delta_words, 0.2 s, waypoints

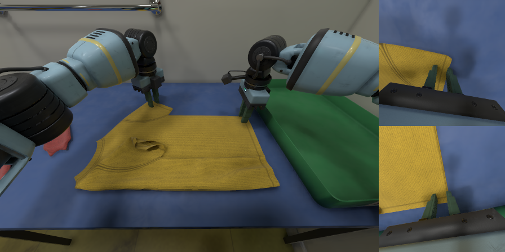R 193 317 367, 0 100 0, 0 0 100, 23. L -144 317 455, 0 100 0, 54 0 84, 23. Base. Head 0 45. Camera 332, 0 71 71, 100 0 0

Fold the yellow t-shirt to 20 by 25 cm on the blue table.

R down 3 near 2 tipaway 0 close 3 L left 1 down 3 near 1 tipaway 0 close 3 B500500500 E499500
